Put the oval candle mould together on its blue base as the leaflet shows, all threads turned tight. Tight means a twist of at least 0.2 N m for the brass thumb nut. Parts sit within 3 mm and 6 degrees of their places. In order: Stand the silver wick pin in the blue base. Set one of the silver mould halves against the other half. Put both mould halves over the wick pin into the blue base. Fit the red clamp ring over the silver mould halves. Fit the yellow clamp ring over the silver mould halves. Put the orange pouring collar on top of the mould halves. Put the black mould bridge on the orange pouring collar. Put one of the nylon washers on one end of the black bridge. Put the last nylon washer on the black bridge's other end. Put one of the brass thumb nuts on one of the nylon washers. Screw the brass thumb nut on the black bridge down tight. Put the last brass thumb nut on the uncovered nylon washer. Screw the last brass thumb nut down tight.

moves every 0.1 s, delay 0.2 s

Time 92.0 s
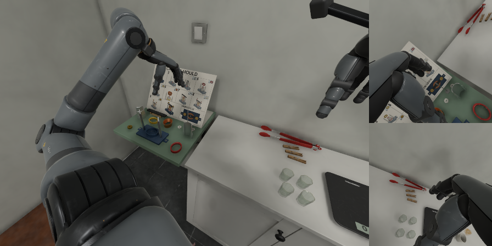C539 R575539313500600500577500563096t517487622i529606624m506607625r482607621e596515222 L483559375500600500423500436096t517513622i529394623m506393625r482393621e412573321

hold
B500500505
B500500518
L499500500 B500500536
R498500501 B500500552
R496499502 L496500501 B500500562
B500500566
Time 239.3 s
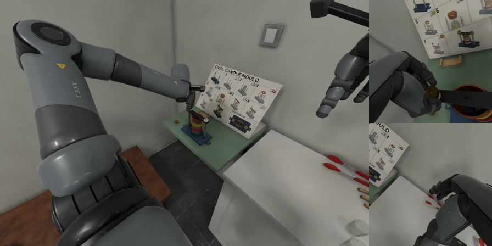C539 R575538313500600500577500563096t517487622i529606624m506607625r482607621e596515222 L505600405500600500474500404022t517473624i525435625m506434625r487460566e432520326

Lt501485497i499507498m500504498r500499499
Lt503472492i499511496m500509496r500500497
L499499499500501500500t504466487i499516494m500513494
L499500499500511500500i499517494m500514494r500500497
L499500498500522500500i499518493m500515493r500500497
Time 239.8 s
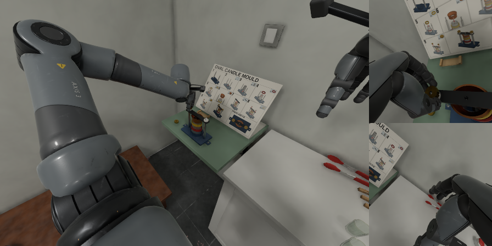C539 R575539313500600500577500563096t517487622i529606624m506607625r482607621e596515222 L505600405500600500474500404019t517472623i525437625m506436624r487460565e432520326

L499499498500527500500r500500497
L499499499500526499500t501470488r500500497
L501499498500516499500
L502499498500506500500t499470488i498521492m500513494r500499497
hold
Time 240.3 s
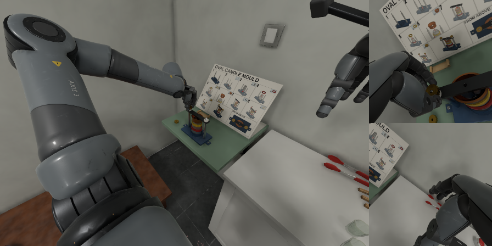C539 R575539313500600500577500563096t517487622i529606624m506607625r482607621e596515222 L504600404500600500441500419017t520470623i525434625m506437624r487460560e431518324

R501500498
L502499498500503500500r500499499
L501499498500512500500
R500499499 L500499498500521500500
L500499498500516500500
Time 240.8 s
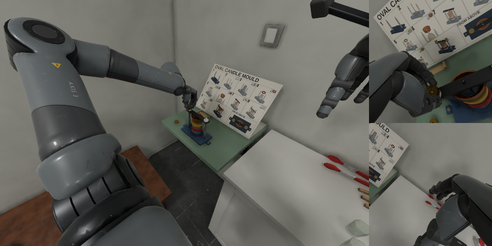C539 R575539313500600500577500563096t517487622i529606624m506607625r482607621e596515222 L504600404500600500434500425017t519470623i525436625m506437624r487458557e430520325

Lt498470488i498519493r500499499
hold
R500500499 L500499498
L500499498500502501500
L499499499500509501500t497471488
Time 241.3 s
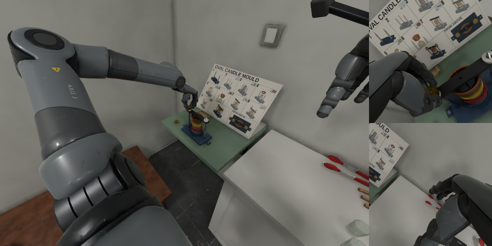C539 R575539313500600500577500563096t517487622i529606624m506607625r482607621e596515222 L504600404500600500423500437017t520470623i525436625m506437624r486457556e428522326

L499499498500515500500t498478492i499515495m500511495
L499499498500511500500t499492498i500505499m500504499
Lt500501500i500499500m500499500
R500499498 Lt499501500i500499500
L500500498t499502500i500499500m500498500
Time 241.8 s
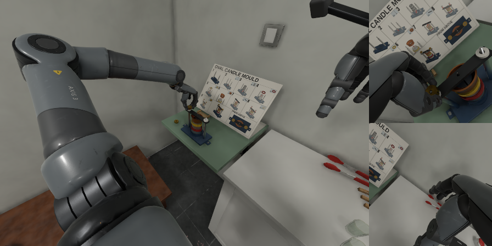C539 R575539313500600500577500563096t517487622i529606624m506607625r482607621e596515222 L504600404500600500415500448018t521470623i525435625m506436624r486457556e428525327

Lt499502500i500499500m500499500
Lt499506500i500495500m500496500r500501502
Lt498508500i501493499m500492499r500501505
Lt498507500i501495499m500492499r500501505
Lt498504500m500497500r500501505
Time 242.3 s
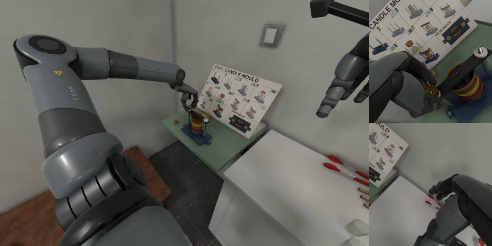C539 R575538313500600500577500563096t517487622i529606624m506607625r482607621e596515222 L504600404500600500414500449028t520475624i526430625m506431625r487458557e428525327

Lr500501505
Lr500501505
Lt499500500
hold
L501500500
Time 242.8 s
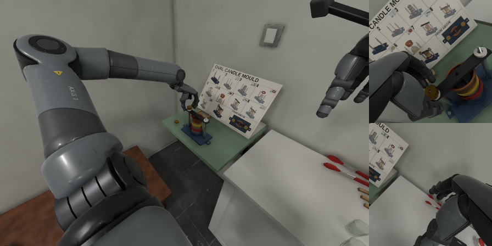C539 R575538313500600500577500563096t517487622i529606624m506607625r482607621e596515222 L504600404500600500414500449037t518480624i526427624m506426625r487460566e428525327

hold
hold
L499488500
L496477502500498500500
L483480512501490500500
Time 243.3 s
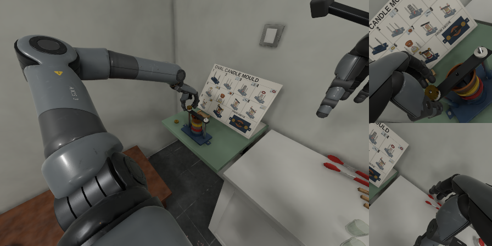C539 R575538313500600500577500563096t517487622i529606624m506607625r482607621e596515222 L504598404500600500414500448037t517480624i526427624m506426625r487460566e428525327

L470491522500481500500
L468510524500477500500
L473529520500478500500
L482542514500481500500
L489548509500483500500
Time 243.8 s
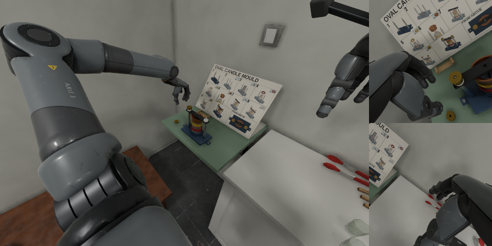C539 R575538313500600500577500563096t517487622i529606623m506607625r482607621e596515222 L491598414500600500435500424037t517480624i526427624m506426625r487460566e429521325

L492549505501485500500
L494546504501486500500
L496537502500491500500
L498527501
L500514500
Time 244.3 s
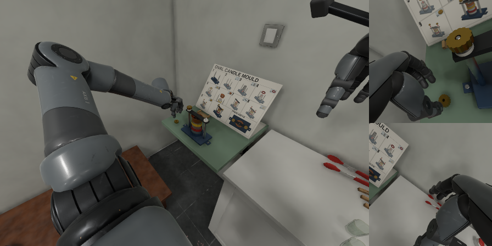C539 R575538313500600500577500563096t517487622i529606624m506607625r482607621e596515222 L486622417499600499457499410037t517480624i526427624m506426625r487460566e428532331

L500504499501500500500
hold
hold
hold
hold
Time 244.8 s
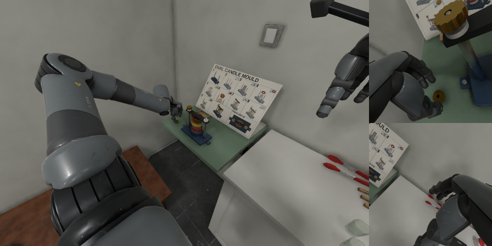C539 R575538313500600500577500563096t517487622i529606623m506607625r482607621e596515222 L486626417499600500458500409037t517480624i526427624m506426625r487460566e427535332

L501507501
L501514501
L501516501
L500514500
L500508500
